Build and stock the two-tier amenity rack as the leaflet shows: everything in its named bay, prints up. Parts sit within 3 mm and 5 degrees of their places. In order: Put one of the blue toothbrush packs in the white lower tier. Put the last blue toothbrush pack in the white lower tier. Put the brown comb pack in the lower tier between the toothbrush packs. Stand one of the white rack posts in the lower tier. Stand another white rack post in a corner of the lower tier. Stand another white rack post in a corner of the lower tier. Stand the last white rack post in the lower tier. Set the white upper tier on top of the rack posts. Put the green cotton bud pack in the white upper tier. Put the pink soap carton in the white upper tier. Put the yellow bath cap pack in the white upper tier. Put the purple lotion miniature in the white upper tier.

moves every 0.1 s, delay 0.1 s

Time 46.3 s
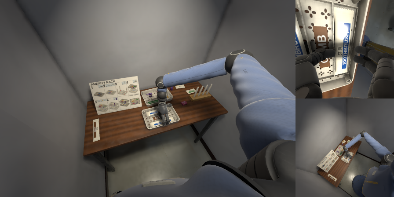C547 R533710380509595470530468410050t500463660i515535661m485535661e612571377 E485547

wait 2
R500490498
R500482497t500499503i500504507m500504507
R502477492499500500500t500493512i500511517m500511517
R504478484t500489515i500510515m500510515e509489497
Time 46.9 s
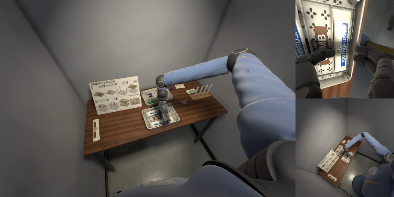C547 R533706380509595470530469410053t500462662i515538665m485538665e613569377 E485547

R506484478498500499500t500491512
R506494476i500502503m500502503
R504503482
R502508491
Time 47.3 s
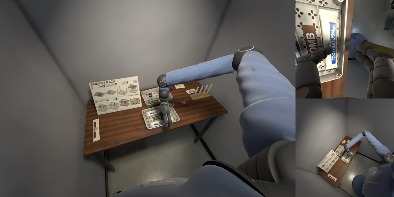C547 R535701373509594468530467410072t500452677i515547677m485547677e617566376 E485547

R500507497t500499499
R499505498t500499500
R499502499
R499502498
